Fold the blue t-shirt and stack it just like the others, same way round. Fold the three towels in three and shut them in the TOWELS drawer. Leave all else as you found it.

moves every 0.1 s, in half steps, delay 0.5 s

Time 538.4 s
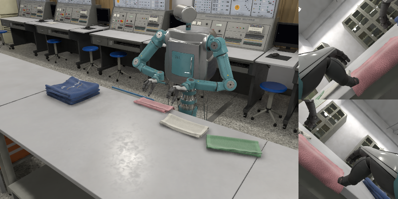C525 R494685680460566436466424444060t515509624i521584625m504585625e476660781 L536685649450566444544575549060t516491624i521416625m504416626e644670685

R502518501497500503500 L502516501497500503500
L500508500
L500502500500500500500
L500500500
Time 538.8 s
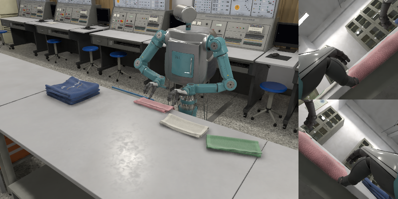C525 R495690681458561432468421448060t515509624i521584625m504585625e479663782 L536690650447560441541580545060t516491624i521416625m504416626e644671687

hold
R498502499t500495500i500505500m500505500 L498502499t499504500i500495500m500495500
R496506499 L498506499
R497508497 L497508497
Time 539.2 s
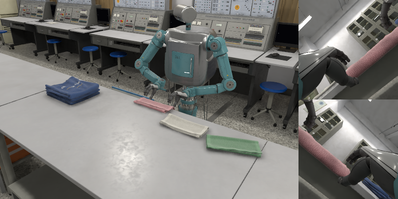C525 R495693681457559431469419450060t515509624i521584625m504585625e480663781 L536693650446558440539581543060t516491624i521416625m504416626e644671688

R498508495 L497510497t500502500
R496510494 L496510494
R494510494 L494510494
R493508491 L493508491
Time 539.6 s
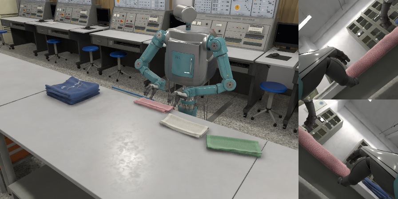C525 R495694681457559431469419450068t515505624i521588625m504589625e480663781 L536694650446559440539581543067t515494624i521412625m504412626e644671688

R491506489 L491504489
R490504486 L490504486
R487502483 L487504483
R484502480 L484502480
